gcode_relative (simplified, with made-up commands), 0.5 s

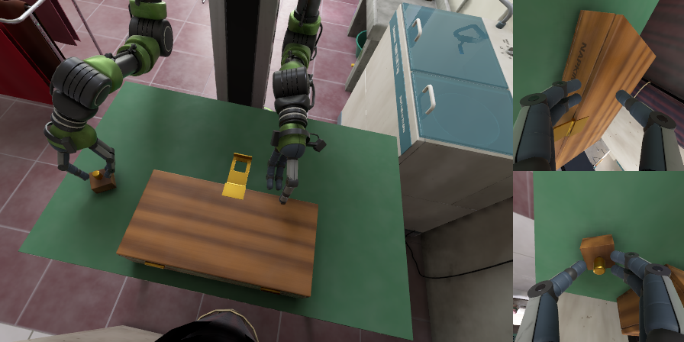R 634 -219 53, 26 12 -96, -50 86 -3, 35, tips 0 -26 146, 12 25 146, -12 25 147. L 609 236 120, 67 0 -74, 71 31 64, 50, tips 0 34 145, 12 -33 147, -12 -32 146. Base. Camera 860 191 651, -48 -2 -88, -19 98 8

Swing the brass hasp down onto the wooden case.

T1 G91 G1 X0.0 Y0.0 Z0.0 A0.0 B0.0 C0.0 S20.7
T1 M100 (thumb) 0.0 7.7 -0.3
T1 M100 (index) 0.0 -7.0 0.6
T1 M100 (middle) 0.0 -7.2 0.7
T2 G91 G1 X-0.4 Y-36.2 Z25.7 A3.3 B7.5 C-4.7 S50.0
